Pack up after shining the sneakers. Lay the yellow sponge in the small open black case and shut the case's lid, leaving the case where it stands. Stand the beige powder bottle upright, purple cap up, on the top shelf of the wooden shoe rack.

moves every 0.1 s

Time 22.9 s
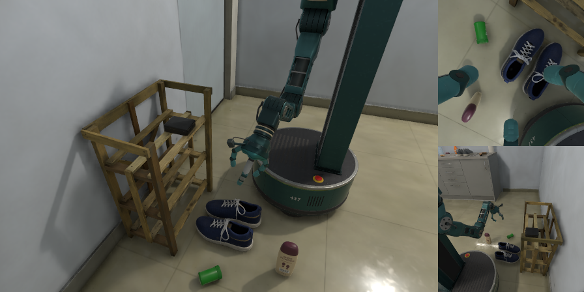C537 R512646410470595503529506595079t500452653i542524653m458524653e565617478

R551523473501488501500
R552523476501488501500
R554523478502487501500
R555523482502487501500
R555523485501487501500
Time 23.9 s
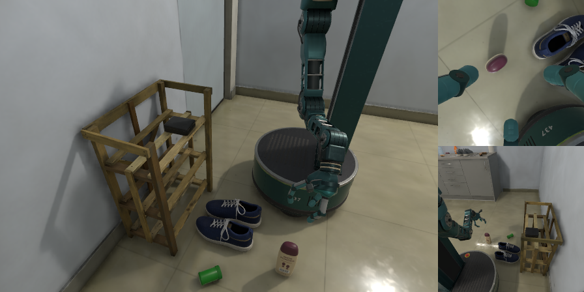C537 R565669390466594496488500599079t500452653i542524653m458524653e586619476

hold
hold
hold
hold
R500504501e499504501
R500510501e500510501
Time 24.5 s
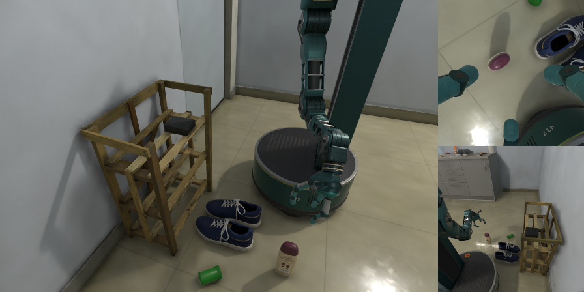C537 R566670390466594495487500599079t500452653i542524653m458524653e586620476

R500517500e500517500
R500522500e500521500
R500527500e500522500
R500525500e500522500
R500524500e500522500
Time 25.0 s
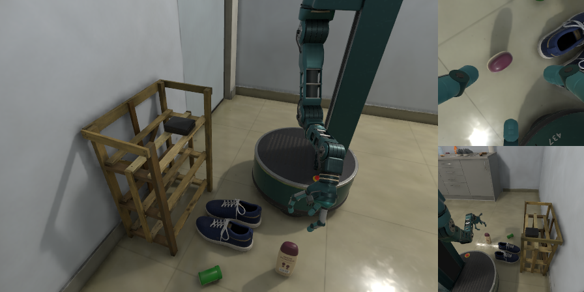C537 R566682390466594495487500599079t500452653i542524653m458524653e586630477

R500522500e500522500
R500522500e500522500
R500521500e500522500
R500521500e500522500
R500520500e500522500
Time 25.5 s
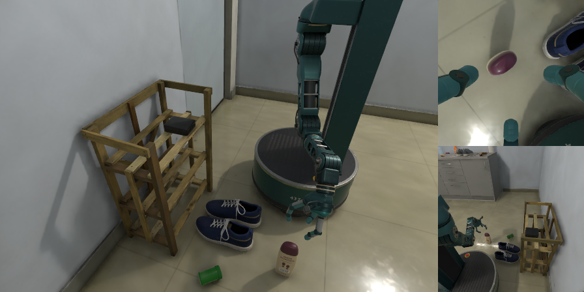C537 R566692390466594495487500599079t500452653i542524653m458524653e586641477

R500522500e500522500
R500522500e500522500
R500521500e500522500
R500517500e500522500
R500511500e500518500
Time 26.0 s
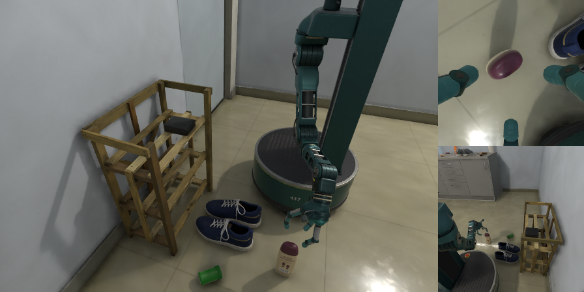C537 R566704390466594495487500599079t500452653i542524653m458524653e586653477

R500505500
hold
hold
hold
hold
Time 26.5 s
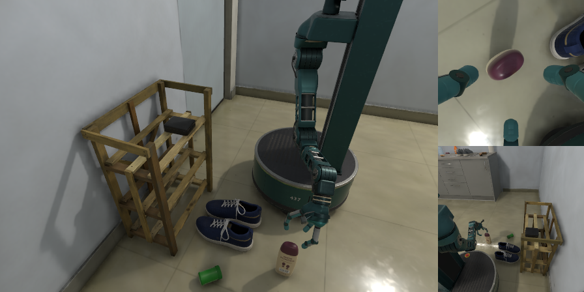C537 R566705390466594495487500599079t500452653i542524653m458524653e586655476

R498510500
R496520499
R494527499
R494527499500499500500
R494524499
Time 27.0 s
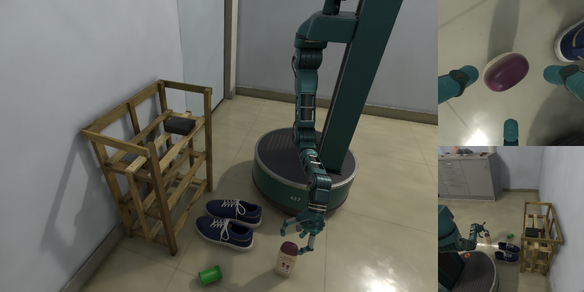C537 R564715390466594496486499599079t500452653i542524653m458524653e585655476

R494521498
R494519498
R495517500
R497510500
R499504500
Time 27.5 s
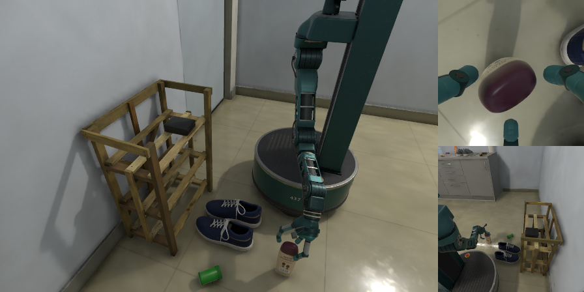C537 R562724389466594495486500599079t500452653i542524653m458524653e584653474

hold
hold
Rt500509500i494496500m509495501
Rm506496502
Rm507496502
Rm508496501
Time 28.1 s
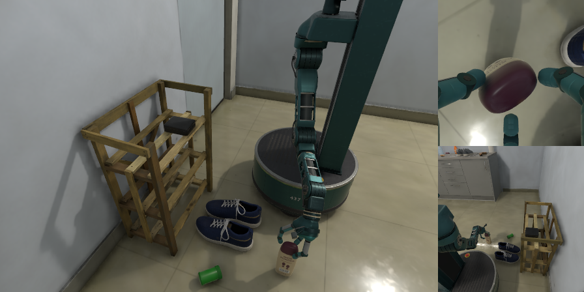C537 R562724390466594495486500599064t500460653i536521653m465520655e584653474

Rm509495500
Rm510494499
Rm510494499
Rm510494499
Rm509495498
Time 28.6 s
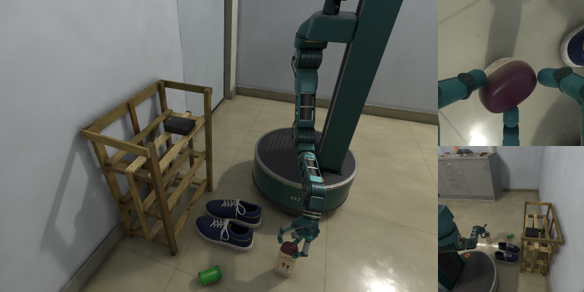C537 R562724390466594495486500599052t500461653i536521653m480511654e584653474

hold
hold
Rt500510500i491495500m507496499
Rm507496499
Rt500510499i491495499m507496499
